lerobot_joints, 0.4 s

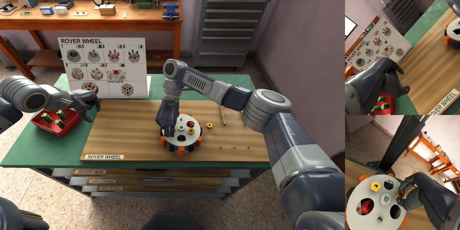R joints 2 74 -81 48 105 -104 -117, 453 6 97, 0 0 -100, -97 25 0, 17, tips 15 30 124, 23 64 125, 6 61 125, -10 42 56, -22 42 51. L joints 79 83 -90 110 72 -57 18, 474 297 173, 0 0 -100, -96 26 0, 23, tips 15 -20 125, 15 -73 126, 7 -44 74, -10 -40 66, -21 -39 60. Torso joints 604. Base. Head 0 52. Camera 109 4 638, 61 0 -79, 0 -100 0
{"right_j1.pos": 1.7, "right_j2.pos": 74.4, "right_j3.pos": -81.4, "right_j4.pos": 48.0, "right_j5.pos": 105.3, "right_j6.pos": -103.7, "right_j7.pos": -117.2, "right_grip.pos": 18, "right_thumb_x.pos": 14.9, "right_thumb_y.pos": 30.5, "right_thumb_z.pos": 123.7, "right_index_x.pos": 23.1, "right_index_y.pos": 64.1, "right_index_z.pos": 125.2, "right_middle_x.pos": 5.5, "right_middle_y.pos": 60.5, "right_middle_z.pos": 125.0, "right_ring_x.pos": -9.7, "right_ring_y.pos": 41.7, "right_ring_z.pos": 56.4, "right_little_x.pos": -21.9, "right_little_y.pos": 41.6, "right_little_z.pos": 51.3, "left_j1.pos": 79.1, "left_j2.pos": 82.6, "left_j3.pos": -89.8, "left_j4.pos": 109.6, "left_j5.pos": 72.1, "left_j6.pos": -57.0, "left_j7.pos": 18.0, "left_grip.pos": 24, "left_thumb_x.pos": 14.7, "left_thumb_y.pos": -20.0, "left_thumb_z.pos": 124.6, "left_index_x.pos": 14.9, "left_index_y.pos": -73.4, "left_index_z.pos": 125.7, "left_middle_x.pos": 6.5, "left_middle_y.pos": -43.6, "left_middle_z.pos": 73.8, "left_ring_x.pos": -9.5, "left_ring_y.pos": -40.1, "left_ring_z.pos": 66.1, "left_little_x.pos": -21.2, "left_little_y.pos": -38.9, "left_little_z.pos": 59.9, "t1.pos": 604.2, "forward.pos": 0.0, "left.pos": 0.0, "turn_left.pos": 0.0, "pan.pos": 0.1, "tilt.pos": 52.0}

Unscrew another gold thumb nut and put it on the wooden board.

{"right_j1.pos": 7.0, "right_j2.pos": 72.1, "right_j3.pos": -79.2, "right_j4.pos": 53.7, "right_j5.pos": 105.0, "right_j6.pos": -98.3, "right_j7.pos": -105.0, "right_grip.pos": 24, "right_thumb_x.pos": 14.9, "right_thumb_y.pos": 26.9, "right_thumb_z.pos": 123.9, "right_index_x.pos": 23.2, "right_index_y.pos": 68.3, "right_index_z.pos": 125.2, "right_middle_x.pos": 5.5, "right_middle_y.pos": 64.0, "right_middle_z.pos": 125.3, "right_ring_x.pos": -9.8, "right_ring_y.pos": 41.5, "right_ring_z.pos": 56.3, "right_little_x.pos": -21.3, "right_little_y.pos": 40.8, "right_little_z.pos": 52.0, "left_j1.pos": 79.0, "left_j2.pos": 82.5, "left_j3.pos": -90.0, "left_j4.pos": 109.6, "left_j5.pos": 71.8, "left_j6.pos": -57.0, "left_j7.pos": 18.2, "left_grip.pos": 24, "left_thumb_x.pos": 14.9, "left_thumb_y.pos": -20.1, "left_thumb_z.pos": 124.6, "left_index_x.pos": 14.5, "left_index_y.pos": -73.2, "left_index_z.pos": 125.8, "left_middle_x.pos": 6.4, "left_middle_y.pos": -42.9, "left_middle_z.pos": 73.7, "left_ring_x.pos": -9.6, "left_ring_y.pos": -40.1, "left_ring_z.pos": 65.7, "left_little_x.pos": -20.6, "left_little_y.pos": -38.9, "left_little_z.pos": 60.0, "t1.pos": 605.2, "forward.pos": 0.1, "left.pos": -0.1, "turn_left.pos": 0.0, "pan.pos": 0.2, "tilt.pos": 52.0}
